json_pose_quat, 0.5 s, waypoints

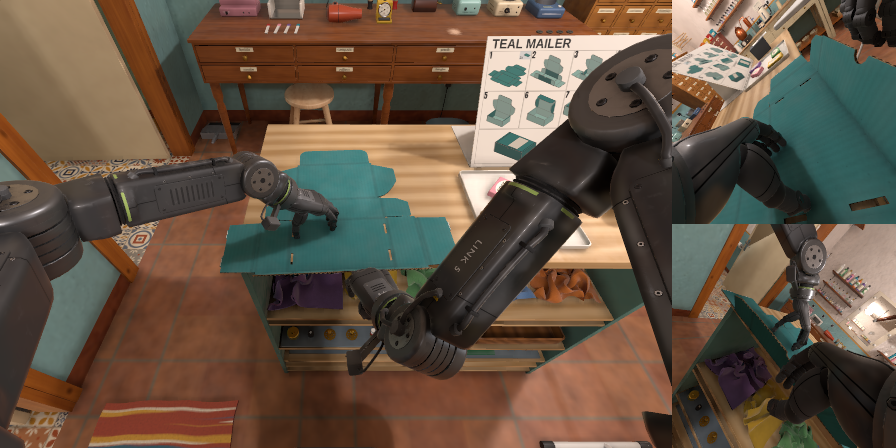R 379 -39 869, 22 8 -97, 90 36 24, 22, tips 12 22 104, 18 56 106, 3 56 105, -11 57 102, -23 59 92. L 557 46 845, 1 1 -100, -34 94 1, 65, tips 13 -1 105, 18 -78 105, 4 -79 105, -11 -79 102, -23 -80 90. Base. Head 0 50. Camera 128 1 1376, 64 0 -77, 0 -100 0
{"right": {"position": [0.379, -0.039, 0.869], "rotation": [0.069, 0.559, 0.821, 0.097], "gripper": 0.022, "thumb": [0.012, 0.022, 0.104], "index": [0.018, 0.056, 0.106], "middle": [0.003, 0.056, 0.105], "ring": [-0.011, 0.057, 0.102], "little": [-0.023, 0.059, 0.092]}, "left": {"position": [0.557, 0.046, 0.845], "rotation": [0.004, -0.171, 0.985, 0.004], "gripper": 0.065, "thumb": [0.013, -0.001, 0.105], "index": [0.018, -0.078, 0.105], "middle": [0.004, -0.079, 0.105], "ring": [-0.011, -0.079, 0.102], "little": [-0.023, -0.080, 0.090]}, "base": [0.000, 0.000, 0.000], "head": [-0.001, 0.872]}

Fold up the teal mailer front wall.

{"right": {"position": [0.398, -0.050, 0.835], "rotation": [0.068, 0.535, 0.836, 0.105], "gripper": 0.003, "thumb": [0.012, 0.029, 0.104], "index": [0.018, 0.044, 0.106], "middle": [0.003, 0.045, 0.106], "ring": [-0.011, 0.046, 0.102], "little": [-0.023, 0.049, 0.092]}, "left": {"position": [0.554, 0.047, 0.836], "rotation": [-0.003, -0.169, 0.985, 0.017], "thumb": [0.013, 0.000, 0.105], "index": [0.018, -0.079, 0.105], "middle": [0.004, -0.078, 0.108]}}
